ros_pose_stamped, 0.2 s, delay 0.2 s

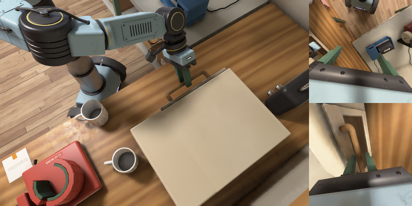R 639 -235 182, 38 -39 -84, -60 59 -54, 29. L 480 77 406, 0 0 -100, 0 100 0, 110. Camera 603 -556 761, -8 36 -93, 98 20 -1
right_pose: {position: {x: 0.6393, y: -0.2350, z: 0.1825}, orientation: {x: -0.369, y: 0.885, z: -0.263, w: 0.107}}
right_gripper: {position: 0.0289}
left_pose: {position: {x: 0.4805, y: 0.0771, z: 0.4062}, orientation: {x: 0.000, y: -1.000, z: 0.000, w: 0.000}}
left_gripper: {position: 0.1100}

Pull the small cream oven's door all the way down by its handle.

right_pose: {position: {x: 0.6397, y: -0.2356, z: 0.1785}, orientation: {x: -0.367, y: 0.885, z: -0.265, w: 0.110}}
right_gripper: {position: 0.0098}
left_pose: {position: {x: 0.4805, y: 0.0765, z: 0.4070}, orientation: {x: 0.000, y: -1.000, z: 0.000, w: 0.000}}
